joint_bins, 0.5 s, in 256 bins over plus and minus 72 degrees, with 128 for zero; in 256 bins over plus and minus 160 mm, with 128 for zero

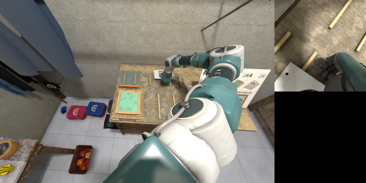R joints 40 81 -79 72 93 -50 -145, 368 -614 56, 43 -45 -78, -56 54 -63, 40, tips 15 19 124, 21 74 125, 4 74 125, -13 75 121, -27 77 109. Torso joints 828. Base. Head -41 57. Camera 105 -53 735, 41 -35 -84, -66 -75 0

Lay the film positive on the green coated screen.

131 126 129 136 117 123 161 77 128 134 127 128 123 127 128 125 127 128 125 128 128 125 128 128 128 128 128 128 128
